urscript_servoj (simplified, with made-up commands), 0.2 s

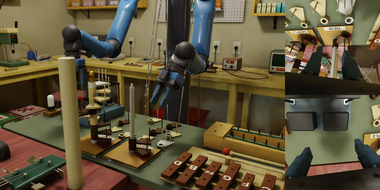R joints -3 32 81 0 -113 3, 610 -188 185, 0 0 -100, 0 100 0, 94. L joints 7 9 104 17 -81 -28, 601 213 167, 55 -23 -81, 39 92 0, 43. Torso joints 743. Camera 1472 629 461, -84 -47 -26, -49 87 0
right: servoj([-0.0524, 0.5583, 1.4109, 0.0004, -1.9696, 0.0525])
right: rq_move(0)
left: servoj([0.1218, 0.1631, 1.8148, 0.3020, -1.4162, -0.4856])
left: rq_move(139)
set_torso([0.743])

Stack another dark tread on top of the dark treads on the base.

left: servoj([0.1774, 0.0446, 1.9283, 0.3737, -1.4544, -0.6019])
